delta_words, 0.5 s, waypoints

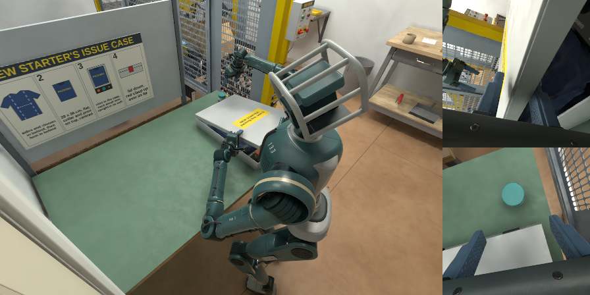R 69 725 1322, -24 92 30, 78 0 63, 85. L 112 771 869, 45 19 87, 3 97 -23, 33. Base. Camera 907, 1 70 71, 100 -2 0

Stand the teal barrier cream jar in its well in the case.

R left 21 down 39 away 24 tipaway 0 L up 1 close 1 B500500500
